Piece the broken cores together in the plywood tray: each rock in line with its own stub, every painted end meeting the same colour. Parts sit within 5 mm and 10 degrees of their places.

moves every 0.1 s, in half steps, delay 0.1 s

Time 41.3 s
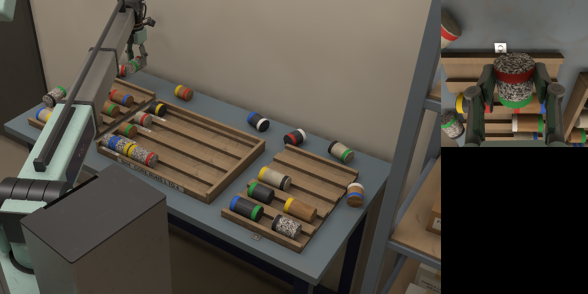C537 R426749706500600500589500455046e424694677

R543498330498442500500
R541498331498442500500
R541498331498442500500
R541500331500440500500
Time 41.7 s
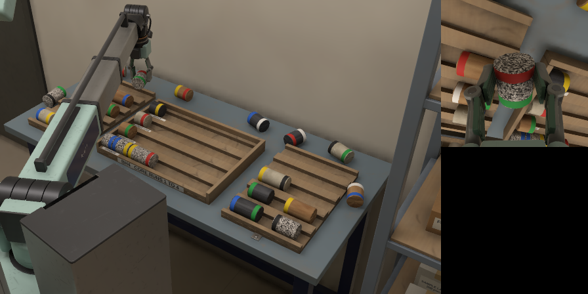C537 R433749678500600500599500486046e430694650

R540498329500440500500
R540498329500440498500
R541498331500442498500
R543500330498442498500
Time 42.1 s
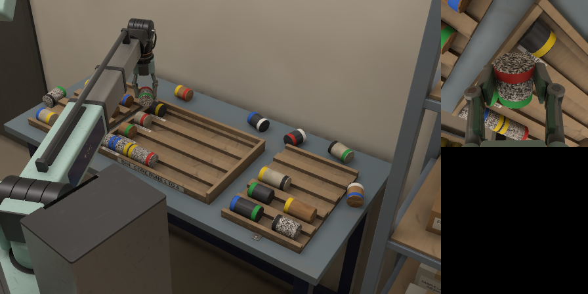C537 R440749650500600501598500520046e435694622

R543500330498442500500
R543500330498440500500
R540500329500440500500
R539502331500440498500
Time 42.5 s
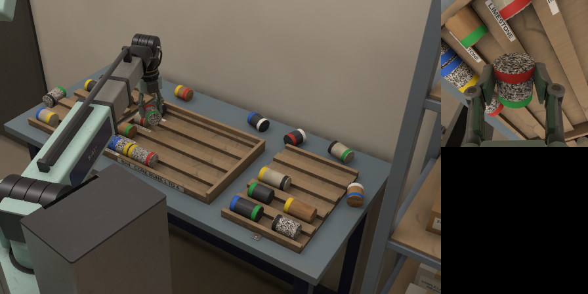C537 R448749619499600501584500555046e440695595

R539510335500442498500
R539518345498446498500
R532522372498456500500
R523520404498466500500
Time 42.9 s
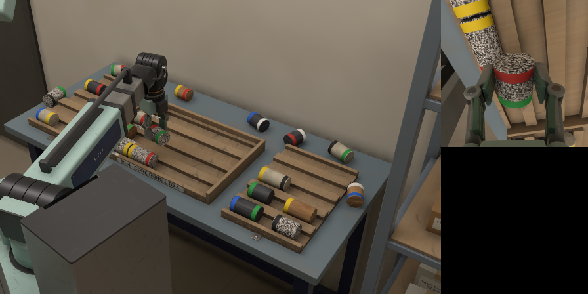C537 R453751596500600501565500576046e444697570

R512514444
hold
hold
hold
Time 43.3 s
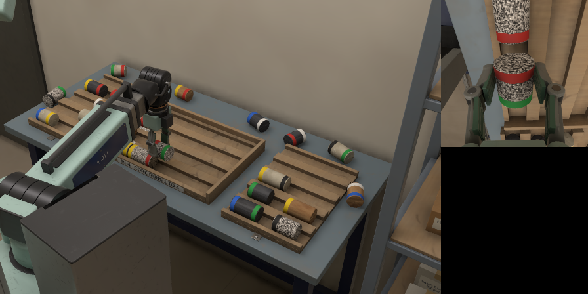C537 R455754586500600500556500583046e445699564

hold
R500516500
R498534500
R496554503
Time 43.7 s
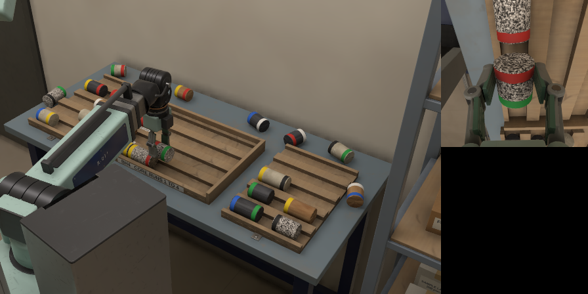C537 R455757586500600500556500583046e445701564

R494562503
R495558505
R495544505
R494524503
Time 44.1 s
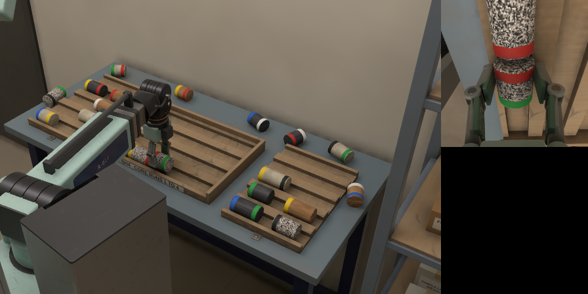C537 R455766587500600500556500583046e444709564

R496512501500498500513
hold
R500500500
hold
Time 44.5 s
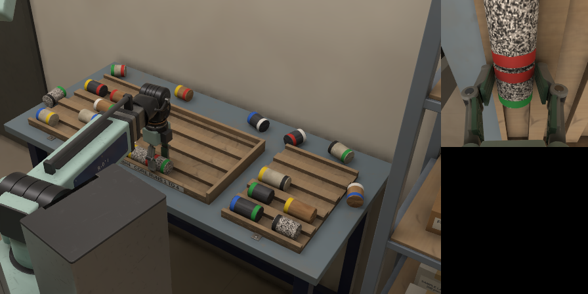C537 R454767587500600500556500583059e444710564

hold
hold
R500476500
R496452503500502500500
R484426516500508500500
